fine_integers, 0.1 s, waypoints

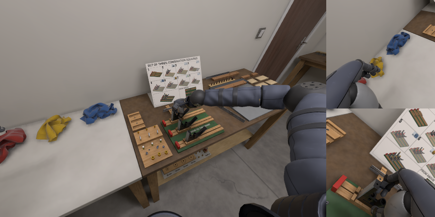R 598 -225 56, 2 3 -100, 98 22 3, 26, tips 15 26 124, 24 67 126, 6 68 126, -10 41 62, -22 40 56. L 372 371 306, 0 0 -100, -100 0 0, 96, tips 15 12 123, 21 -106 124, 4 -106 125, -13 -107 122, -28 -104 102. Base. Camera 132 -20 563, 71 -18 -68, -24 -97 0
59765,-22454,5575,-19611,-24531,-609,2585,1490,2637,12427,2359,6680,12580,610,6763,12555,-965,4065,6200,-2156,3962,5575,37201,37084,30581,22212,-22197,11,9600,1508,1200,12308,2108,-10566,12423,399,-10620,12530,-1252,-10690,12154,-2812,-10437,10222,0,0,0

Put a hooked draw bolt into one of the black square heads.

59765,-22454,8575,-19597,-24532,-610,2562,1491,2658,12428,2357,6688,12578,610,6663,12555,-966,4068,6371,-2102,3941,5722,37171,37139,30603,22215,-22199,24,9600,1507,1200,12308,2108,-10566,12423,399,-10619,12530,-1252,-10690,12154,-2813,-10437,10222,-5,0,1
